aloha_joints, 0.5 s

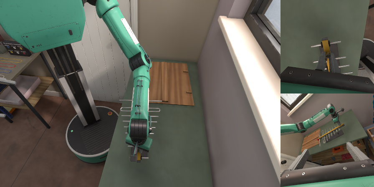R joints -16 37 23 142 -86 78 -10, 364 -236 470, 33 82 -47, 74 -53 -41, 110. L joints 41 15 -49 66 38 -87 160, 657 141 147, 1 0 -100, -80 -60 -1, 12. Torso joints 929. Base. Camera 911 -9 908, -56 34 -76, 51 86 1
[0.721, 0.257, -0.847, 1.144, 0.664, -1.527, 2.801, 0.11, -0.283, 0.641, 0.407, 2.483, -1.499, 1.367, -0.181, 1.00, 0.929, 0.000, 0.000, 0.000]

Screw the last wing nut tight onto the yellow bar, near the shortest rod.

[0.715, 0.260, -0.846, 1.152, 0.663, -1.527, 2.803, 0.00, -0.285, 0.640, 0.409, 2.485, -1.498, 1.368, -0.181, 1.00, 0.929, 0.000, 0.000, 0.000]
